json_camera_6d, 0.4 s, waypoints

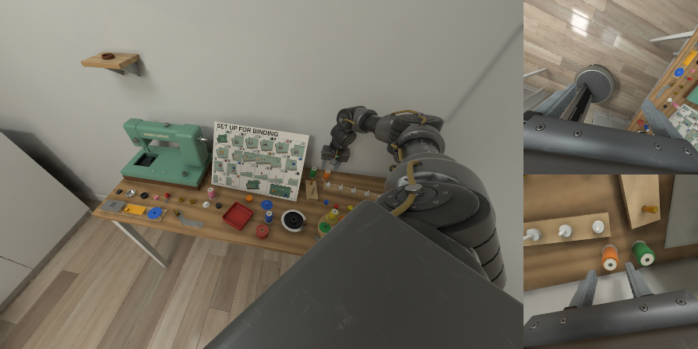R 323 -36 929, 3 58 82, -98 -14 13, 48. L -425 176 190, 0 68 73, -1 -73 68, 110. Base. Camera 740, 0 -68 -73
{"right": {"position": [0.323, -0.036, 0.929], "rotation": [-0.186, 0.805, -0.564, -0.982, -0.138, 0.128], "gripper": 0.048}, "left": {"position": [-0.425, 0.176, 0.190], "rotation": [-1.000, 0.008, -0.008, -0.011, -0.733, 0.680], "gripper": 0.110}, "base": [0.000, 0.000, 0.000]}

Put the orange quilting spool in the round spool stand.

{"right": {"position": [0.323, -0.010, 0.956], "rotation": [-0.186, 0.804, -0.564, -0.982, -0.138, 0.128], "gripper": 0.048}, "left": {"position": [-0.425, 0.176, 0.190], "rotation": [-1.000, 0.008, -0.008, -0.011, -0.732, 0.681], "gripper": 0.110}, "base": [0.000, 0.000, 0.000]}
